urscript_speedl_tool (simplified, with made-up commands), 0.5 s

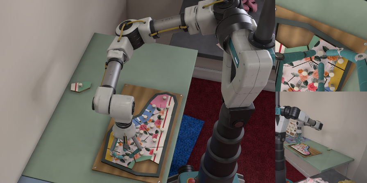R -39 1369 939, 1 100 3, -92 0 40, 29, tips 0 -21 199, 18 10 199, -18 10 199. Base. Camera 1420, 0 73 68, 100 -1 0

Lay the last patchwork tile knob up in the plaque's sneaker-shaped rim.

speedl(in_tool([-0.133, 0.169, -0.024, -0.07, 0.03, 0.00]), a=5)
rq_move(213)
set_thumb([0.000, 0.000, 0.000])
set_index([0.000, 0.000, 0.000])
set_middle([0.000, 0.000, 0.000])
set_base([0.000, 0.000, 0.000])
